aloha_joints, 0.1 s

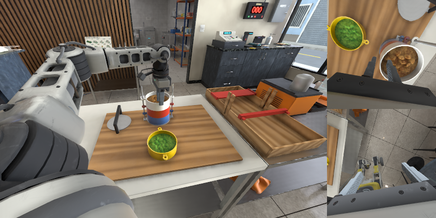R joints -7 133 39 110 -40 97 -139, 313 -255 386, 0 0 -100, 0 -100 0, 110. L joints 111 67 -111 86 -83 90 -11, 454 428 167, -1 2 -100, 48 88 1, 30. Torso joints 363. Base. Head 44 35. Camera 103 62 473, 59 57 -57, 70 -71 0
[1.933, 1.176, -1.930, 1.502, -1.450, 1.576, -0.199, 0.28, -0.122, 2.317, 0.689, 1.915, -0.701, 1.692, -2.422, 1.00, 0.363, 0.000, 0.000, 0.000, 0.775, 0.610]

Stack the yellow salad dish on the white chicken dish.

[1.974, 1.086, -1.968, 1.421, -1.397, 1.606, -0.039, 0.28, -0.122, 2.316, 0.689, 1.915, -0.701, 1.692, -2.423, 1.00, 0.363, 0.000, 0.000, 0.000, 0.773, 0.610]
